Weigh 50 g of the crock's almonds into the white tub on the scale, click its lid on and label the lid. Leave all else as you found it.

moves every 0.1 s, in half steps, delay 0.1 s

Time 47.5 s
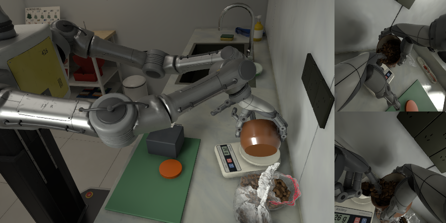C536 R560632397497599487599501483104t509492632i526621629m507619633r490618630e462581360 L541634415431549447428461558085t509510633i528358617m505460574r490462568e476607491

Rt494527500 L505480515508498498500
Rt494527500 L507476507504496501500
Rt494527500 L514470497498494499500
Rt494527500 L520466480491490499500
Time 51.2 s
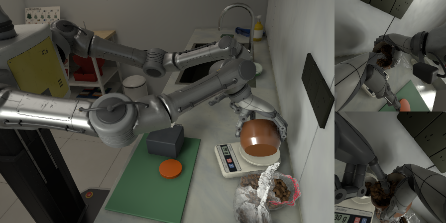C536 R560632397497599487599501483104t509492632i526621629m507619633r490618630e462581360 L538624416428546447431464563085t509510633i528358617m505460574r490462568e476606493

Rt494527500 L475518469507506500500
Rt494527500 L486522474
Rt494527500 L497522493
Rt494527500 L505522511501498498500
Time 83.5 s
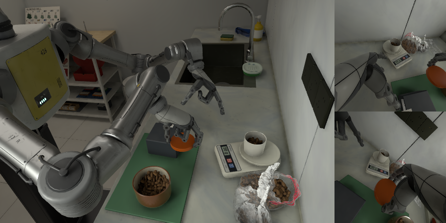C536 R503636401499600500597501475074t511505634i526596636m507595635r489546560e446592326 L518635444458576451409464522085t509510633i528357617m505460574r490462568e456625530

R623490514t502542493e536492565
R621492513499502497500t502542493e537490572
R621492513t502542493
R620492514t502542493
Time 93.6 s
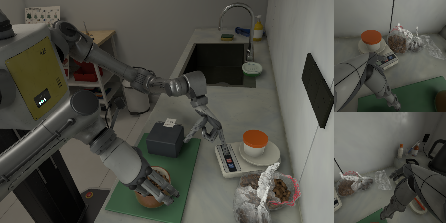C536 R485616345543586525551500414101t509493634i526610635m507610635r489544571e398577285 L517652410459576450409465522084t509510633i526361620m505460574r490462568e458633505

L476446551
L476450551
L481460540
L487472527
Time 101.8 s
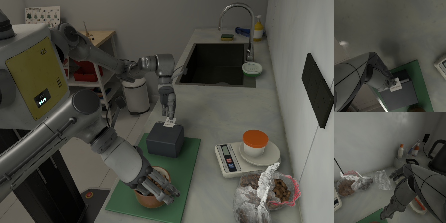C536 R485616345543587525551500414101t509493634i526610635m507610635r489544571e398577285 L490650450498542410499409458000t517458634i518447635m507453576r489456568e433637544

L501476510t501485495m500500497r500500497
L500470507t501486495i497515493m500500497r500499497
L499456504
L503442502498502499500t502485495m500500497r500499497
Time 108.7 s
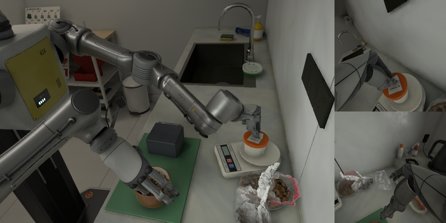C536 R485616345543587525551500414101t509493634i526610635m507610635r489544571e399577286 L564643409529596498445515418000t518455634i518439637m507452567r488453560e472593453

hold
hold
hold
hold
hold
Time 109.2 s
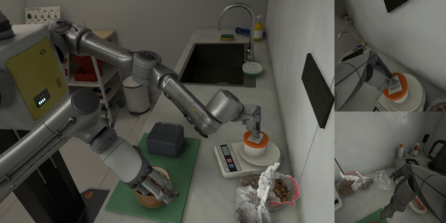C536 R485616345543587525551500414101t509493634i526610635m507610635r489544571e399577286 L564643409529596498445515418000t518455634i517440637m507452567r488453560e472593453

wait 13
L497508505504500498500i499495501
L495508504508500496500
L495508504509500494500i499495501
L495506504509500494500i499495501
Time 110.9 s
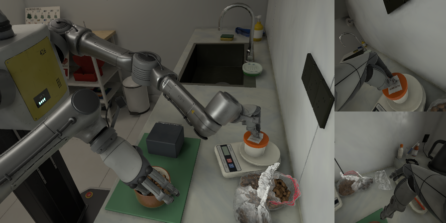C536 R485616345543587525551500414101t509493634i526610635m507610635r489544571e399577286 L564643409531595500445518418000t518454633i517438637m507452567r488453560e471593452

L496506507i499495501
Li499495501
hold
hold
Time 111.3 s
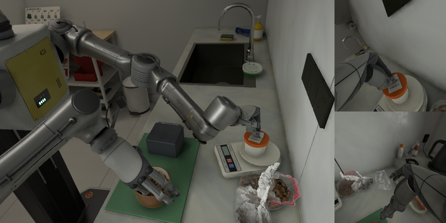C536 R485616345543587525551500414101t509493634i526610635m507610635r489544571e399577286 L564643409534594504446523419000t518453633i516433638m507452568r488453560e470594451

hold
Lt500501500i499493501
Lt500499500i501494501
Lt500500501i503494501
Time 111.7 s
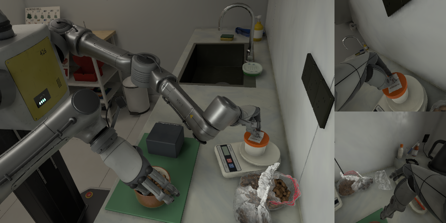C536 R485616345543587525551500414101t509493634i526610635m507610635r489544571e399577286 L564643409534594504446523419000t518452633i516430638m507452568r488453560e470594451

Lt500501501i503494501
Lt500502500i502494500
Li501495500
Li500494500
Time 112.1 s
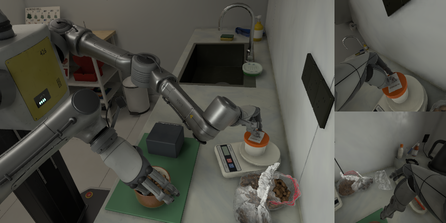C536 R485616345543587525551500414101t509493634i526610635m507610635r489544571e399577286 L564643409534594504446523419000t518451633i519423639m507452568r488453560e470594451

Li500494500
hold
Li500494500
hold
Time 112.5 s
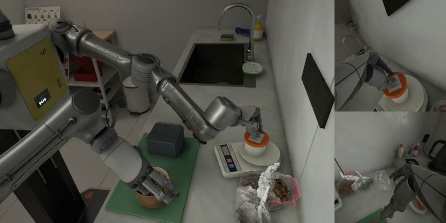C536 R485616345543587525551500414101t509493634i526610635m507610635r489544571e399577286 L564643409534594504446523419000t518451632i519422639m507452567r488453560e470594451

hold
Li500494500
hold
L495496504497500501500i500494500
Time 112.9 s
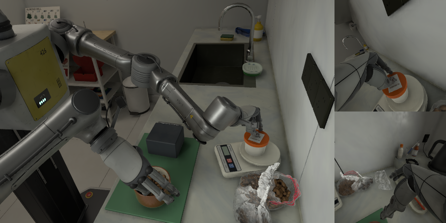C536 R485616345543587525551500414101t509493634i526610635m507610635r489544571e399577286 L564643409534594504446523419000t519451632i519418640m507452567r488453560e470594451

L492484497495500504500i500495500
L488482492490500508500i501495500
L485492486486500510500i503495500
L486504488486500510500i504495500
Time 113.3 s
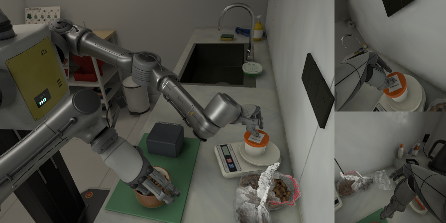C536 R485616345543587525551500414101t509493634i526610635m507610635r489544571e399577286 L563641408531595501445518418005t518452632i519411639m507452567r488453560e471593452

L492512495i504495499
L496514502i503495499
Li502495499
L497496505i501495499
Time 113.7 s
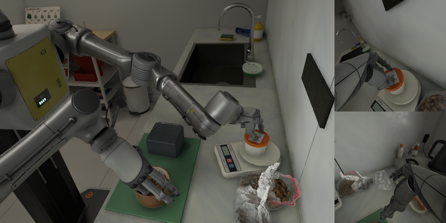C536 R485616345543587525551500414101t509493634i526610635m507610635r489544571e399577286 L562643405527596495445511417007t518451632i524405639m507452567r488453560e471593451

L497482505i501495499
L497470505i501495499
L495466504
L494474506i500498499
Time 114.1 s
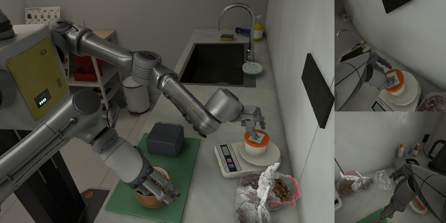C536 R486616345543587525551500414101t509493634i526610635m507610635r489544571e399577286 L562640405527596495445511417011t518452632i526399637m507452567r488453560e472592452

L495486504i500499499
hold
Li500503500
Li500504500
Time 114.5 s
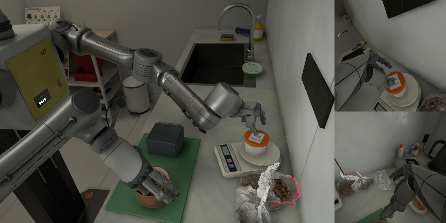C536 R485616345543587525551500414101t509493634i526610635m507610635r489544571e399577286 L562637406527596495445511417012t518453632i526397636m507452567r488453560e472590453

L501500510i500504500
L508506520i500504500
L515510529501500498500i499504500
L518512531
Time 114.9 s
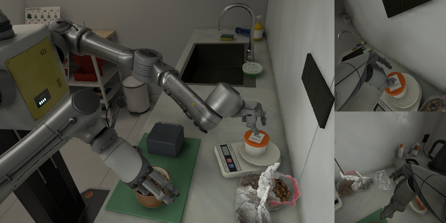C536 R485616345543587525551500414101t509493634i526610635m507610635r489544571e399577286 L563638407527596495445511417010t518453633i526402636m507452567r488453560e472590453

L514514526i500503499
L506514516i500503499
L499514509501500498500i500503499
L497514505i500502500
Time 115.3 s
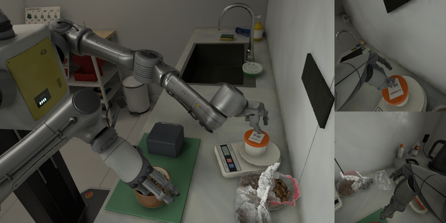C536 R485616345543587525551500414101t509493634i526610635m507610635r489544571e399577286 L567642412527596496445512417007t518453633i525407636m507452567r488453560e472592454

L495510504
hold
L496494507e503492495
L497476505
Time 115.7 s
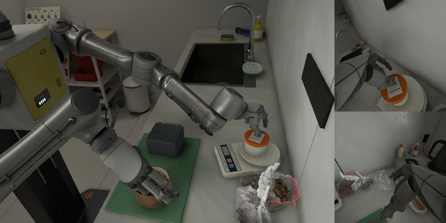C536 R485616345543587525551500414101t509493634i526610635m507610635r489544571e399577286 L567643411528596496445513418005t518451632i525409636m507452567r488453560e471593452

L497460505
L493456503
L494468506
L495484504
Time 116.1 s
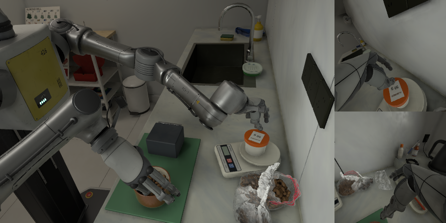C536 R485616345543587525551500414101t509493634i526610635m507610635r489544571e399577286 L567637412528596496445513417006t518452632i525409636m507452567r488453560e474589455

hold
hold
hold
L487478506t495526502i492511500m500501512r501504511
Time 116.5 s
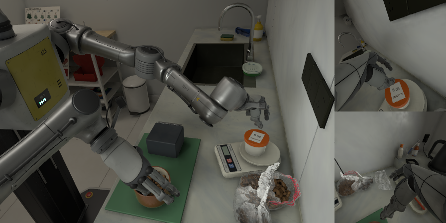C536 R485616345543587525551500414101t509493634i526610635m507610635r489544571e399577286 L567635412528596496445513417006t518452632i525409636m507452567r488453560e474588455

L477458509t495530502i492508500
L467438517t496528501i494502500
L455428525497502501500t497518499i498493499m500500504r500500503
L440438547493506500500t498513499i499490499e525500605
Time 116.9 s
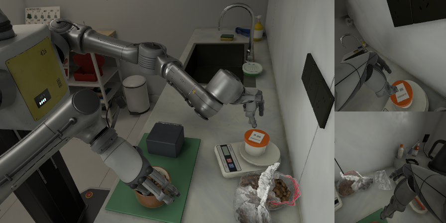C536 R485616345543587525551500414101t509493634i526610635m507610635r489544571e399577286 L563628413528596496445513418029t514480635i517416636m507453579r489457570e477587463

L427456571491510499500t498512500i499489500e520512633
L418474592488512497500t498511500i499489500
L415488600486514496500t498511500i500489500
L416496603486516496500t498510500i500489500
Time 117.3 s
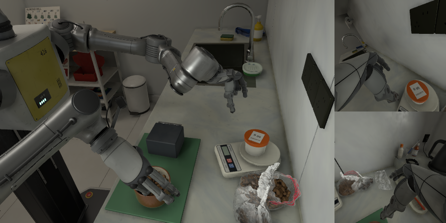C536 R485616345543587525551500414101t509493634i526610635m507610635r489544571e398577285 L549617426531594488440509421052t511496634i516402635m507453581r489457571e481590491

L416496603488514497500t498510499i500490499e468518647
L413496603488514497500t499507499i500493499e460496648
L414498602488516497500e446498644
L419498595487514498500e436506630
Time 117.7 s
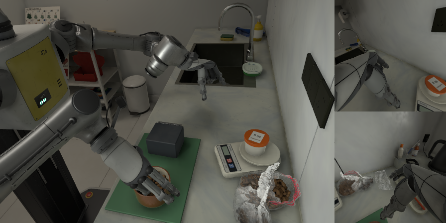C536 R485616345543587525551500414101t509493634i526610635m507610635r489544571e398577285 L531616447534591474431505427070t509508633i516391635m507453581r489457571e474596524

L429498583487512498500t500501500e434504612
L448498561491510499500
L465498542496506499500
L482500520
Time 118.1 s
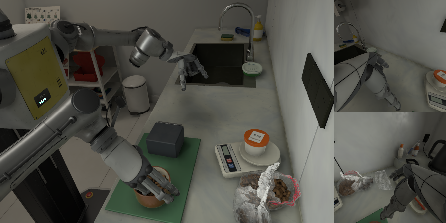C536 R485616346543587525551500414101t509493634i526610635m507610635r489544571e398577285 L516616463533587463425501434073t509510633i516389635m507453581r489457571e461596548

L494500506
hold
hold
hold
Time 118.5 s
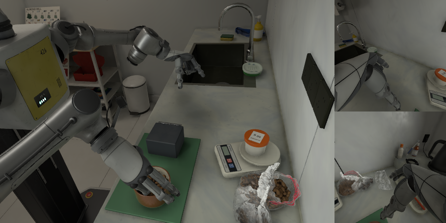C536 R485616345543587525551500414101t509493634i526610635m507610635r489544571e398577286 L514616466533587462424500435073t509510633i516389635m507453581r489457571e458596551

hold
hold
L500498500
hold
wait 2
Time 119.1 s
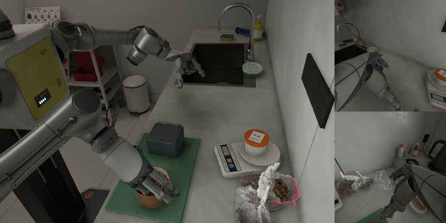C536 R485616346543587525551500414101t509493634i526610635m507610635r489544571e398577286 L514616466533587463424500435073t509510633i516389635m507453581r489457571e458596551

hold
hold
hold
hold
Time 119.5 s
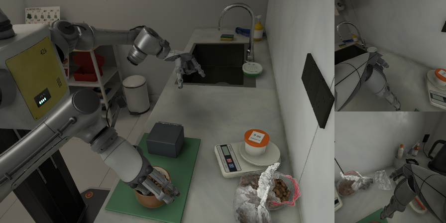C536 R485616346543587525551500414101t509493634i526610635m507610635r489544571e398577286 L514616466533587463424500435073t509510633i516389635m507453581r489457571e458596551

hold
hold
hold
hold
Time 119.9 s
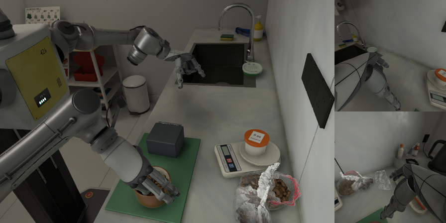C536 R485616346543587525551500414101t509493634i526610635m507610635r489544571e398577286 L514616466533587463424500435073t509510633i516389635m507453581r489457571e458596551

done
